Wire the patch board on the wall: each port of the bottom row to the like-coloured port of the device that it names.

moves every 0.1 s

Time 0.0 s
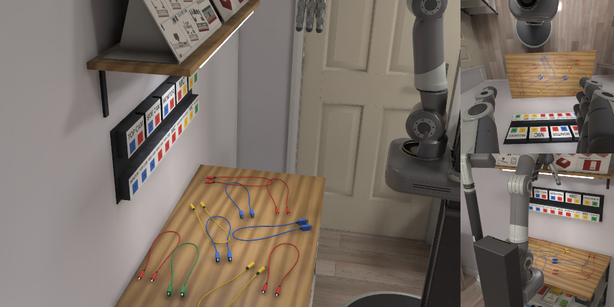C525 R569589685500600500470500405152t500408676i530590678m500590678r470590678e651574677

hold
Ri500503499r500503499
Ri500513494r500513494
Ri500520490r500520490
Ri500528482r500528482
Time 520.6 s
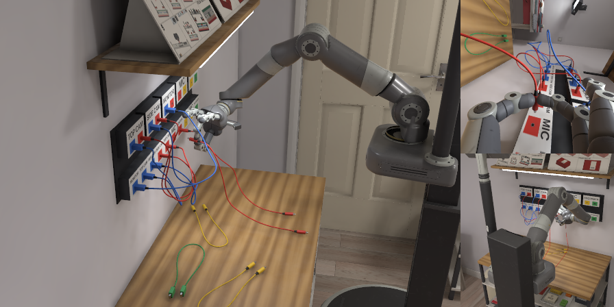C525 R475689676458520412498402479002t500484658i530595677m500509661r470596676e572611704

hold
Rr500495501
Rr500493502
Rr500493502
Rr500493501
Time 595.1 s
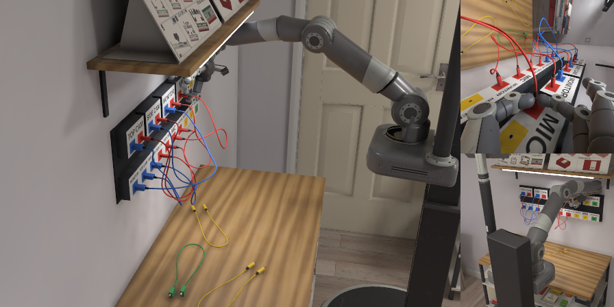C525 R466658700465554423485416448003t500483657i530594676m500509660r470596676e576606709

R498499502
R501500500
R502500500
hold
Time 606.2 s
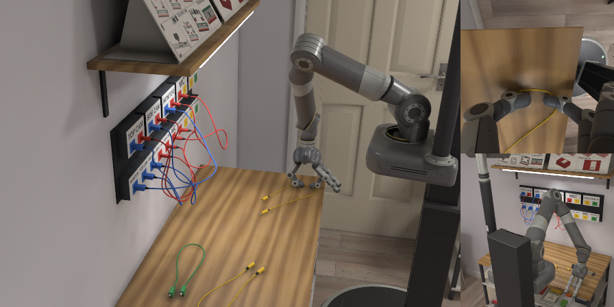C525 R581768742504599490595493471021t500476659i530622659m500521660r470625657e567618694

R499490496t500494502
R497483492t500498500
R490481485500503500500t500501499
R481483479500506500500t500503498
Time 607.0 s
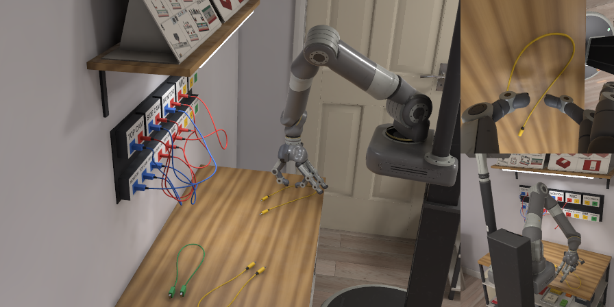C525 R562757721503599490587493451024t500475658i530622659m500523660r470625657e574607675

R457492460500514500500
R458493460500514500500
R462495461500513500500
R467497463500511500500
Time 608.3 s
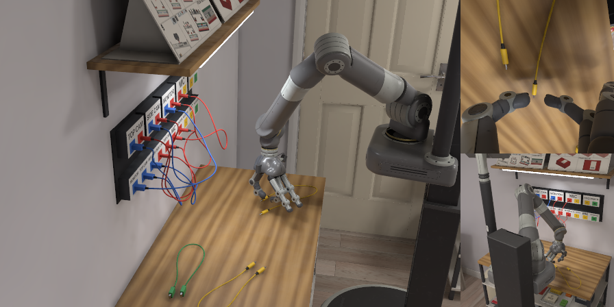C525 R539755693500600490572493431024t500475658i530622659m500523660r470625657e579608654

hold
R500502500500501500500
R500504500
R499509500499502501500
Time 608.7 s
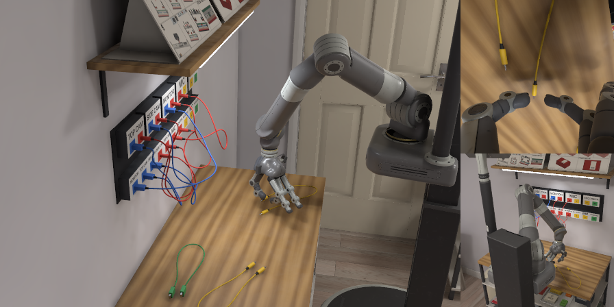C525 R539757693500600490571493430024t500475658i530622659m500523660r470625657e579609655

R499515501498503501500e491510504
R499518501498503501500
R499518499499502501500
R500516500
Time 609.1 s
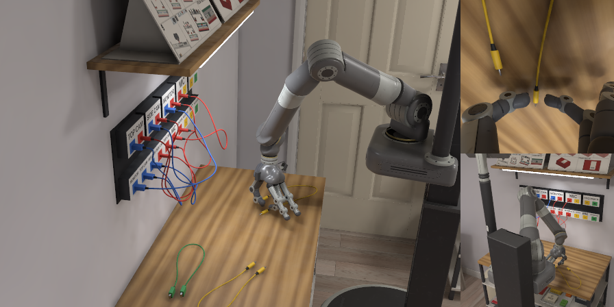C525 R538764693498599488568493427024t500475658i530622659m500523660r470625657e575614656

R500515500
R500513500
R500510500
R500506500
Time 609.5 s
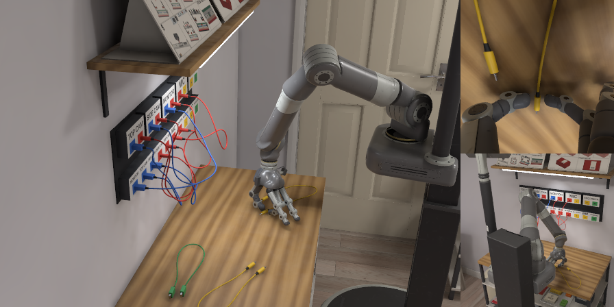C525 R538769693497599489568493427023t500476656i530622659m500523660r470625657e572618657

R501505499
Rt500498502
Rt500498503
Rt500498502i500502498m500498499r500499501
Rt500500501i500499500m500495498r500496503
Rt500502500i500495505m500493497r500493506
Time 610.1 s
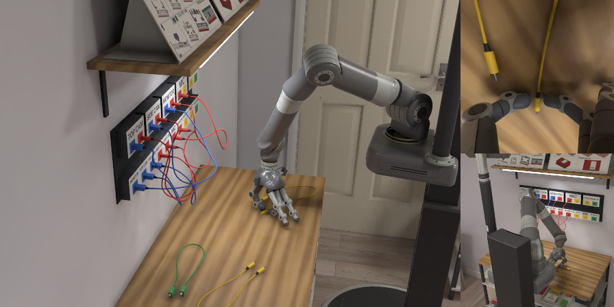C525 R538769693497599489568494427020t500477655i530620661m500520659r470622659e572618657

Rt500498502i500505496m500501501r500501499
Rt500501503i500506494m500499502
Rt500502503m500498502
R502504497
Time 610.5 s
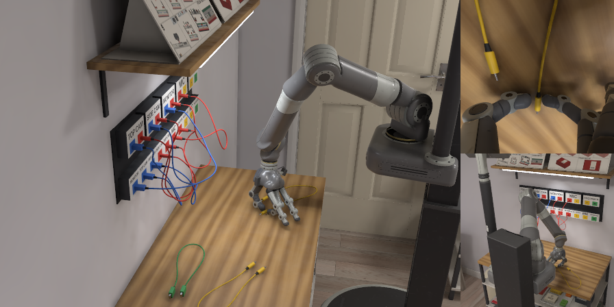C525 R538769694497599489568494427016t500478656i530624657m500518660r470624657e572618657

Rt500503502m500496500
Rt500503502m500496501
Rt500503502m500496501
Rm500496501
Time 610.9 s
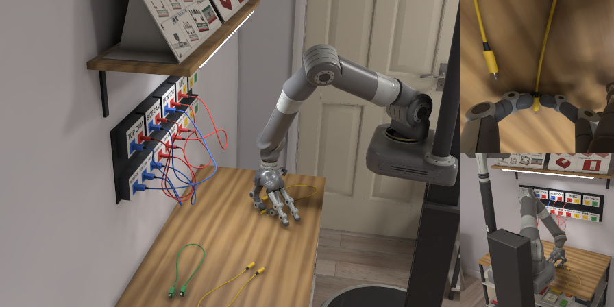C525 R538769693497599489568494427008t500482656i530624657m500513660r470624657e572618657

Rt500503502m500495501
Rt500501500i500499501m500495498r500499500
R502504499t500508496i500497503m500485490r500495504
R502503499t500515491i500494505m500475482r500493506
R502499499t500517490i500492506m500473480r500492506
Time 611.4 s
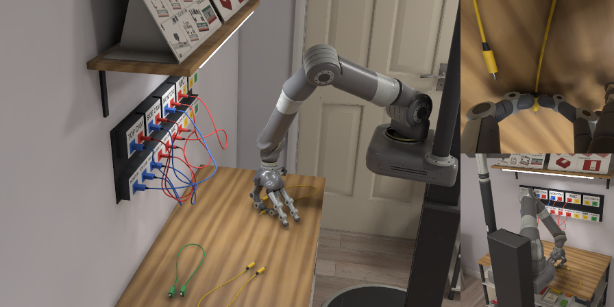C525 R538769693497599489569494427004t500483655i530622659m500510658r470621660e572618657

R502494499t500518491i500492506m500473481r500492506
R501485500t500518490i500492506m500472481r500492506
R500478500i500492505r500492505
R500476500i500492505m500471480r500492505
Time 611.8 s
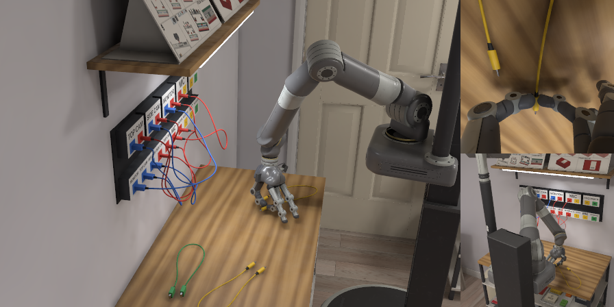C525 R538763693498599488569493428003t500484656i530612666m500510659r470611667e575613657

R500478500i500492505r500492505
R500485500i500493504r500492505
R500492501i500494504m500472479r500492505
Ri500494504r500492504
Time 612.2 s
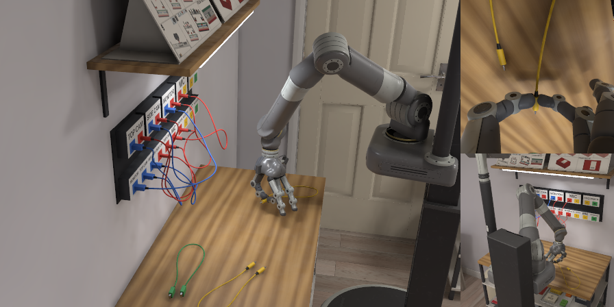C525 R538756693498599488568493427002t500484657i530604671m500510660r470602673e578608656

Ri500494503r500494503
Ri500493504
hold
R500499500
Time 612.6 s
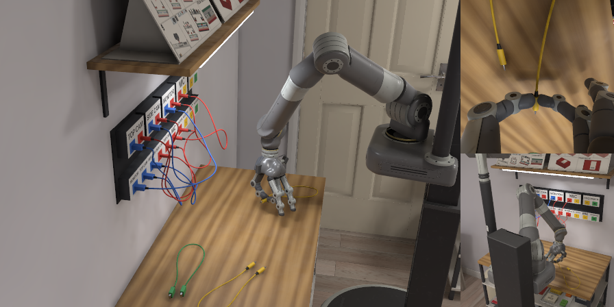C525 R538756693498599488568493427002t500484657i530597675m500510660r470596676e578608656

R500497500
R500495501
R500488502499501501500
R499480505497503501500
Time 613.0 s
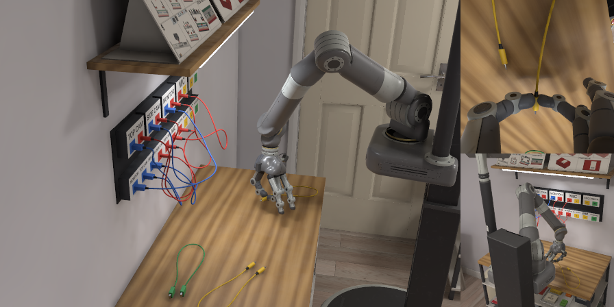C525 R538753693497599488568493427002t500484657i530596676m500510660r470596676e580606657

R497473509492507502500
R493469512487512503500
R490466515482516503500
R488465516479518502500e502486547
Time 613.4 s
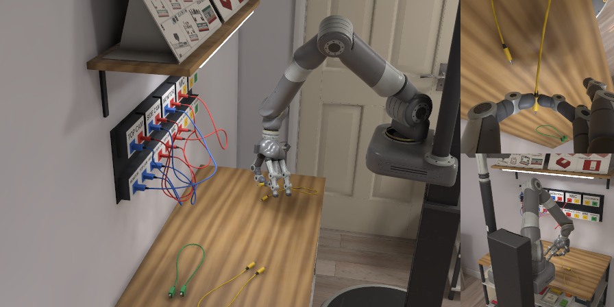C525 R535740697490595471556482419002t500484657i530596676m500510660r470596676e583597670

R487464517476518501500i500499500r500499500e501491550
R487464517474518500500e501494552
R487464518474518499500
R487464517473517498500
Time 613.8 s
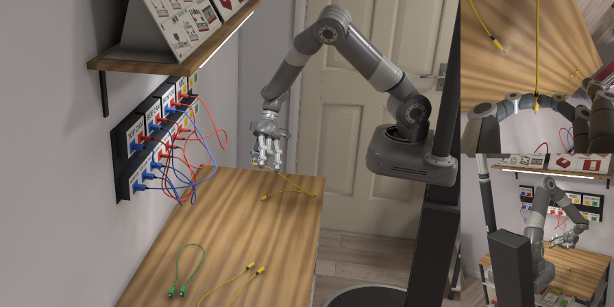C525 R529724704478580444532452419002t500484657i530595676m500510660r470595676e584594691

R487465517472516497500
R487466517472514496500
R486465516471512494500
R486466515471511493500
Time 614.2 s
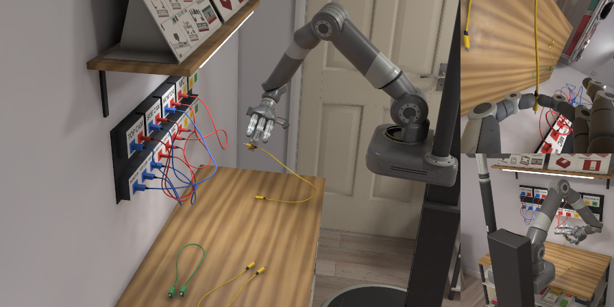C525 R523708711468554422512421440002t500484657i530595676m500510660r470595676e586596712

R484469515473510494500
R481471513475508494500
R477476510479505495500
R472482508485503497500
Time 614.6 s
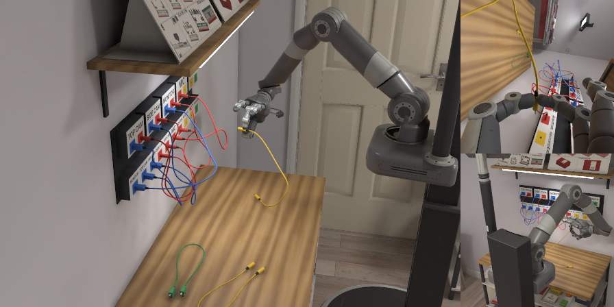C525 R515694716462528412498404471002t500484657i530595676m500510660r470595676e588602728

R467488505491502498500
R464492502495501499500
R463495500
R464496498e486517499
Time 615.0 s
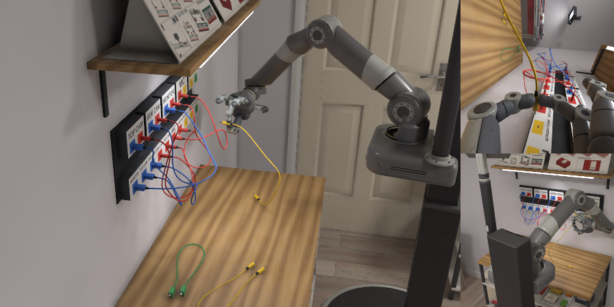C525 R500690718461521410495402479002t500484657i530595676m500510660r470595676e584610733

R467498493e486515495
R471499489e488512494
R475500488
R480500489
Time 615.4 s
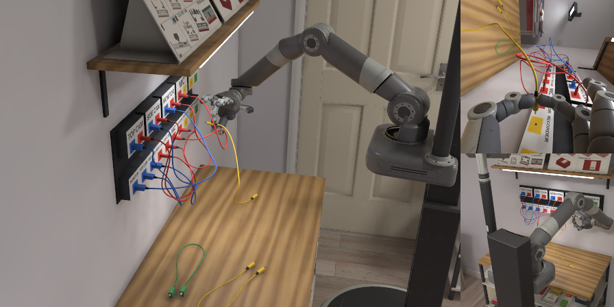C525 R487689714461521410495402479002t500484657i530595676m500510660r470595676e579616731

R487500492
R493500496
hold
hold
